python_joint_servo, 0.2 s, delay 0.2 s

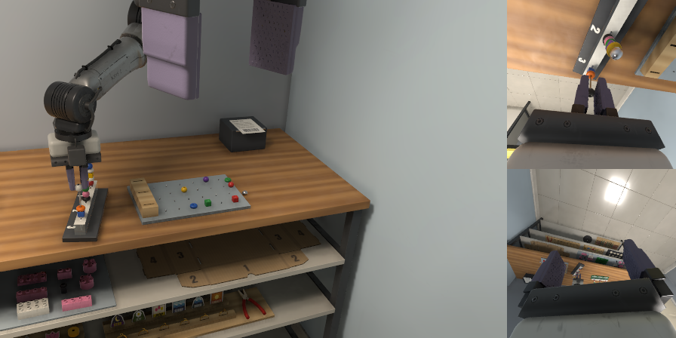R joints 76 21 -70 72 -107 99 -133, 632 -125 528, 0 0 -100, 0 -100 0, 94. L joints -19 32 -67 110 -6 -74 45, 31 116 119, 0 0 -100, 46 89 0, 13. Torso joints 654. Base. Camera 855 -385 610, -54 73 -43, 78 62 8
right.servo_j([1.330, 0.369, -1.229, 1.260, -1.866, 1.736, -2.314])
right.gripper.move(0.094)
left.servo_j([-0.333, 0.554, -1.172, 1.913, -0.113, -1.287, 0.786])
left.gripper.move(0.013)
torso.move(0.654)
base.move(0.000, 0.000, 0.000)

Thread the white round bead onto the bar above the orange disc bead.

left.servo_j([-0.332, 0.551, -1.171, 1.899, -0.113, -1.275, 0.786])
left.gripper.move(0.000)
